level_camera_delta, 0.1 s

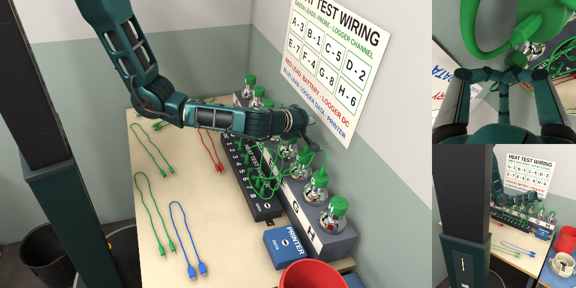R 233 576 744, 30 68 68, -94 35 6, 0, tips 0 -10 138, 4 2 135, -9 5 138. Base. Camera 797, 1 65 76, 100 -1 0

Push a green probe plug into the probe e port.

R500498500500500500516t500522480i478487475m526485471 B500500500
